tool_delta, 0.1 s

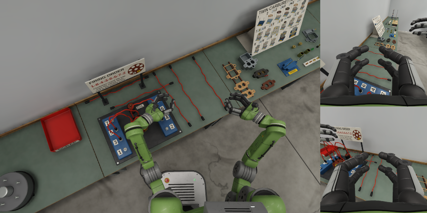R 392 942 364, -70 26 67, 69 0 72, 22, tips 19 -19 146, 18 19 146, -18 19 147, -18 -19 146. L 72 942 358, 67 25 70, 72 0 -69, 22, tips 18 19 147, 18 -19 147, -18 -19 147, -18 19 147. Base. Camera 1354, 3 95 32, 100 -3 0

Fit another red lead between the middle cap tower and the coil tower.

R500500501500500500499t500499500i500501500m500500500r500499500 L500499500500500500499t500500500i500499500m500499500r500501500 B484544471
